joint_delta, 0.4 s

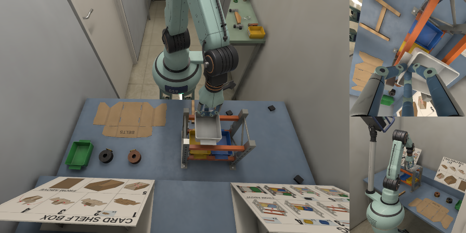R joints -21 3 113 -6 53 24, 376 137 277, 5 -1 -100, 100 -1 5, 0, tips 0 -9 145, 5 4 145, -6 4 145. Torso joints 249. Base. Camera 738 30 842, -52 -3 -86, -3 100 -2

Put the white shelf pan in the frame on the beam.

R514501516499479486523t500522486i474484477m525485478
